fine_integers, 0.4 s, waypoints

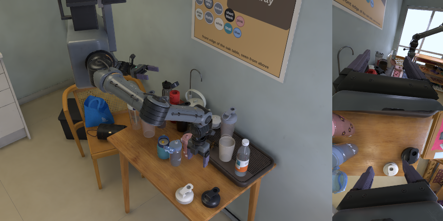R 439 -419 181, 0 0 -100, 64 -76 0, 80. L 311 146 353, 70 -69 18, -70 -71 1, 94. Base. Camera 87 -1533 1410, 14 77 -62, 98 -19 -2
43924,-41892,18073,29505,10780,-6,7982,31065,14645,35272,15833,-6423,18908,9374,0,0,0

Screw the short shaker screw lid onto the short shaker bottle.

46774,-48144,13228,30416,7723,47,7982,31063,14634,35269,15833,-6420,18878,9400,-24,-1,2
